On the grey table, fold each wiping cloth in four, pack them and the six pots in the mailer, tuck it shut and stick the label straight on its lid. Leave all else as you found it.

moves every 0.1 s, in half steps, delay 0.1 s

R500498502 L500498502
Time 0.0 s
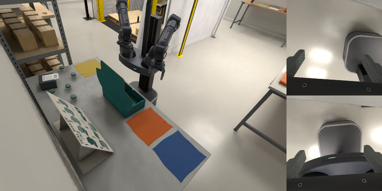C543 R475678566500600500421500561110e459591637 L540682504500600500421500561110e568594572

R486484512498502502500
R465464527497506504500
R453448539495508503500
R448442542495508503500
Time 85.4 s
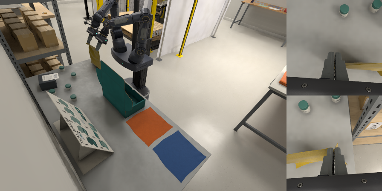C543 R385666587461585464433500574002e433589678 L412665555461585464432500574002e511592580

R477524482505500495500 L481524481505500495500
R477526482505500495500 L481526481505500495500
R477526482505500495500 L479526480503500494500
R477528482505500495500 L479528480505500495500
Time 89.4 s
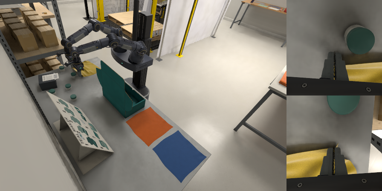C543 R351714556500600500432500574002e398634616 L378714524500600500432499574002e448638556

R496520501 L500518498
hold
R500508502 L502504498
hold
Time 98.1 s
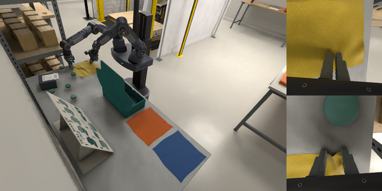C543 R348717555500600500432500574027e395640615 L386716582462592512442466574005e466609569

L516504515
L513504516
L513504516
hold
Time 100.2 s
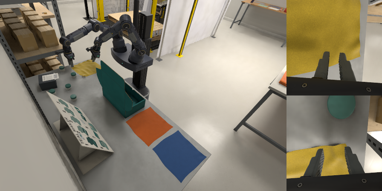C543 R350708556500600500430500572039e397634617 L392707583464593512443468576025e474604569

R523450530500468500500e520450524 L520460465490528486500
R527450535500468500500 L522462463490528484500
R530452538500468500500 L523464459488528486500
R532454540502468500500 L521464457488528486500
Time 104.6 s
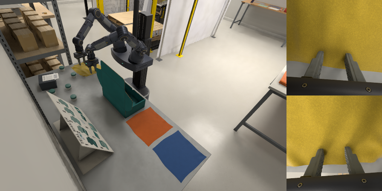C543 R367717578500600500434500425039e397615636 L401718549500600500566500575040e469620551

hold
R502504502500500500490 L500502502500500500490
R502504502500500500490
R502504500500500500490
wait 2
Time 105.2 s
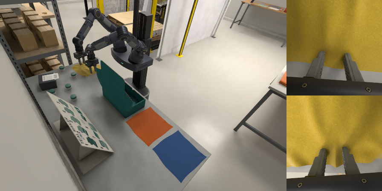C543 R367717578500600500434500425029e397615636 L401718549500600500566500575030e469620551

hold
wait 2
R502502502500500500503
hold
R502504502500500500497
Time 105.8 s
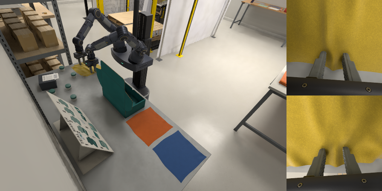C543 R367717578500600500434500425032e397615636 L401718549500600500566500575030e469620551

hold
hold
R502504502500500500492 L502502502500500500490
L502502502500500500490
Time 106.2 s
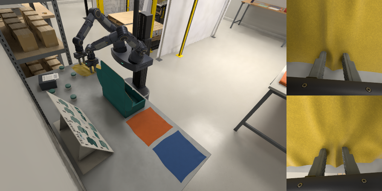C543 R367717578500600500434500425022e397615636 L401718549500600500566500575030e469620551

L502502502500500500490
hold
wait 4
R502504502500500500490 L502502500500500500492
R502504502500500500490
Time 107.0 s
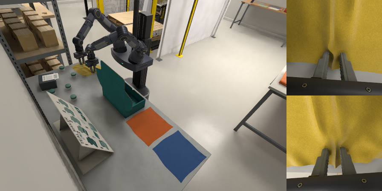C543 R367717578500600500434500425021e397615636 L401718549500600500566500575020e469620551

R502504502500500500490
hold
hold
hold
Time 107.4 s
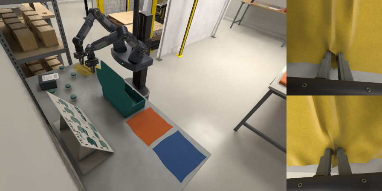C543 R367717578500600500434500425011e397615636 L401718549500600500566500575012e469620551

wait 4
R502504502500500500494 L502502502500500500494
R502504502500500500494 L502502502500500500494
L502502502500500500494
hold
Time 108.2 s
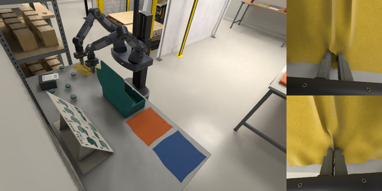C543 R367717578500600500434500425002e397615636 L401718549500600500566500575008e469620551

L502502500500500500495
hold
hold
hold
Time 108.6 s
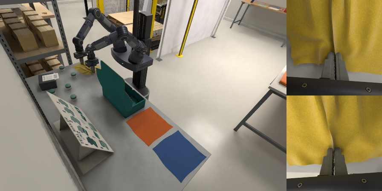C543 R367717578500600500434500425002e397615636 L401718549500600500566500575002e469620551

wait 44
R502486502 L500484502
R502470502500502500500 L500468502500502500500
R502456500 L500456500
R504456503500502500500 L502456500500502500500
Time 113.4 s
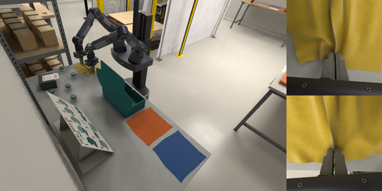C543 R367715578500600500433500425002e397614637 L401715549500600500567500575002e470619552

R502456502 L500456500
R502458502500502500500 L498458500500502500500
R502458502500504500500 L498458500500504500500
R504458501500506500500 L498458498500506500500
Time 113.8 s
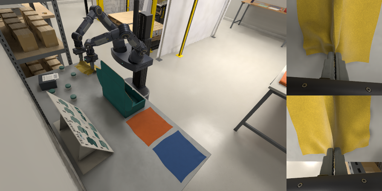C543 R367706578500600500432500426002e399610640 L400706548500600500567500574002e473616553

R504458503500506500500 L496456497500506500500
R504458503500506500500 L497456495500506500500
R503458505500506500500 L497460495500506500500
R504456503500506500500 L497460495500506500500
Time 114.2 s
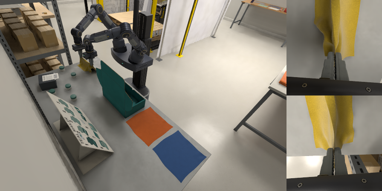C543 R368697578500600500429500429002e401608643 L400697548500600500571500571002e474614554

R506458503500506500500 L497458495500506500500
R504462503500506500500 L497460495500506500500
R501476504 L498476498
R502490502
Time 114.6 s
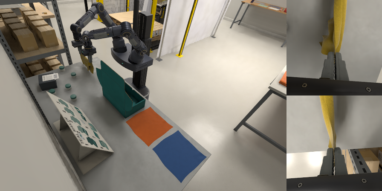C543 R368689579500600500426500432002e403605645 L399688546500600500574500568002e475613555

hold
hold
hold
hold
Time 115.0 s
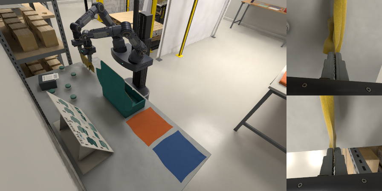C543 R368687579500600500426500433002e403605645 L398688546500600500574500567002e475612555

hold
hold
hold
hold
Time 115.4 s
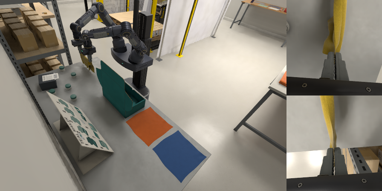C543 R368687579500600500426500433002e403605645 L398688546500600500574500567002e475612555

hold
hold
hold
hold
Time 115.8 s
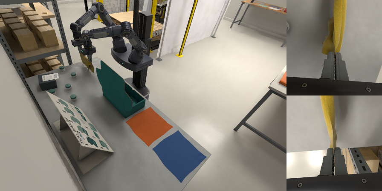C543 R368688579500600500426500433002e403605645 L398688546500600500574500567002e475612555

hold
hold
hold
hold
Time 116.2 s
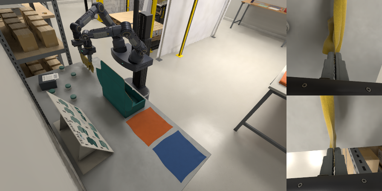C543 R368688579500600500426500433002e403605645 L398688546500600500574500567002e475612555

hold
hold
hold
hold
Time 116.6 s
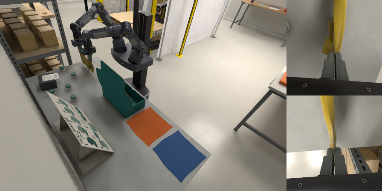C543 R368688579500600500426500433002e403605645 L398688546500600500574500567002e475612555

hold
hold
R505508505498500502500 L505506505498500502500
R511516510495500505500 L509514510495500505500
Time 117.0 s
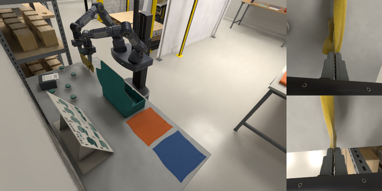C543 R368688579500600500426500433002e403605645 L398688546500600500574500567002e475612555

R514518514495500505500 L512518512495500505500
R516516515495500505500 L516516513495500505500
R516516515495500507500 L516516515495500507500
R518512515492500509500 L517514517493500507500
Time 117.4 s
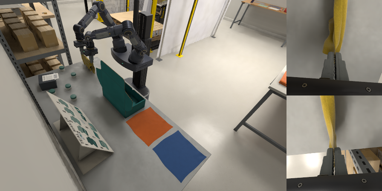C543 R371692581496600496426495433002e404603648 L401692548496600496574505567002e478610556

R519512517493500507500 L519512517493500507500
R521512518493500507500 L521512520493500507500
R521512520493500507500 L523510518493500507500
R521510520493500507500 L521510520495500507500
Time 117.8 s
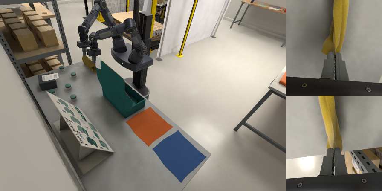C543 R375695585490599491427487433002e407600653 L405695552491599491573513567002e482607558

R521512520493500507500 L519512519494500509500
R521516520492500509500 L521516518492502511500
R521516520492500511500 L521518518490502511500
R521518518490500511500 L521518520490500511500
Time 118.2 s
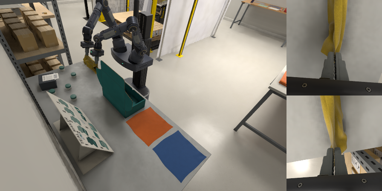C543 R379698589485598486428479434002e410597658 L409698556484598486572521566002e487604561

R521520520490500511500 L521518520490500511500
R521520520490500511500 L521520520490500511500
R521520518490500511500 L521520520490500511500
R519520517492500511500 L521520520490500511500
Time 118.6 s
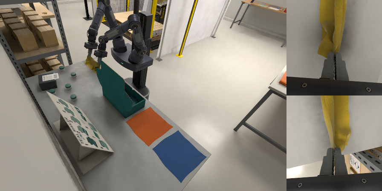C543 R383702592477595479430469436002e414595660 L413702560477595479570531564002e490601564

R519520517492500511500e536492492 L521520518490500511500
R519520517490500511500e541492487 L519520517490500511500
R519518517490500511500 L518518515490500511500e496494511
R517518517492500511500 L516516515492500511500
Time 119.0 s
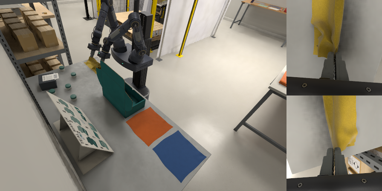C543 R387707596470591472432459439002e421593659 L417707563470591473568541561002e490599569

R516518515492500509500 L516516515492500509500
R516516513493500507500 L516516515493500507500
R516516513493500507500 L514516514493500507500
R514516513494500509500 L514516513492500509500
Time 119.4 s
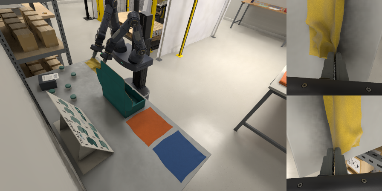C543 R390711599465588467435452441002e433593653 L420710566464588468565548559002e489598571

R514516513494500509500 L514516511492498509500
R512512512493500507500 L514514511493500507500
R507504509495500505500 L507506509
L501500504498500502500
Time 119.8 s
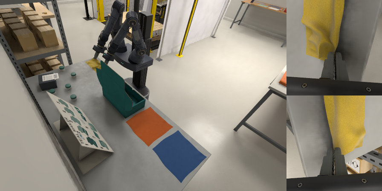C543 R393714601460584464438446443002e451597643 L423714568460584464562554556002e485598573

L500498502
R500500500
hold
hold
R500498502500500500512 L502498502500500500512
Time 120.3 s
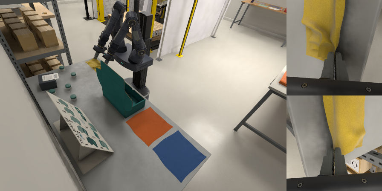C543 R393714601459584463438445443002e453598642 L423714568460584463562555556002e484598573

hold
hold
L500500500
hold
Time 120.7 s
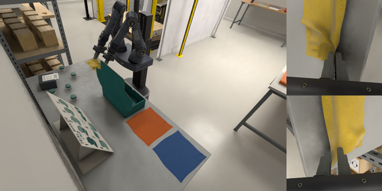C543 R393714601459584464438445443014e453598642 L423714568460584463562554556002e485598573

hold
hold
hold
hold
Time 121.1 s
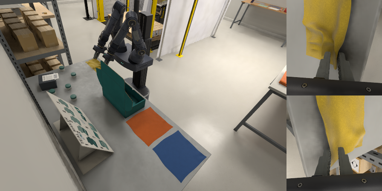C543 R393714601459584464438445443014e453598642 L423714568460584463562554556014e484598573

R512490510 L510488512
R521480520 L519480519
R521476520498502498500 L521474520502498500500
R514478514499504496500 L516476513504496501500
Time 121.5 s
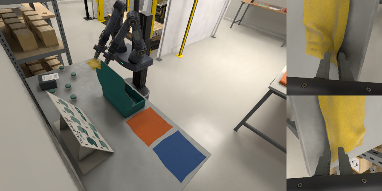C543 R395712603459584464438445443014e454596646 L424712570460584463562555556014e487597574

R507478507500514490500 L510478504508486499500
R503478505498522486500 L508478499514478498500
R500476502499528482500e420482564 L507476497518472499500
R500476502499528482500e426490556 L507476495520472499500
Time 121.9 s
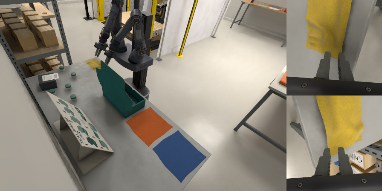C543 R396707604462586466430449450014e445591658 L427707571463586465556550565014e494595575

R498476502497528481500e441494547 L505478495520472499500
R500478502497528481500 L503480496518472501500
R500480500499528480500 L503482496518472501500
R500482498499528480500 L503482494518472499500
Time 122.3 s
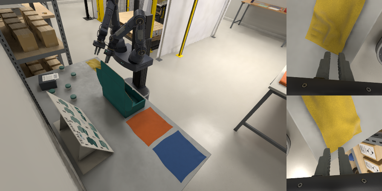C543 R396703605468591472415460467014e433590668 L428703570470591471541540582014e500595574

R500486500499528484500 L503486494518472499500
R498488500498530486500 L501488496516470499500
R498490500500532488500 L501490496512468500500
R498492498500534488500 L501490496510466500500
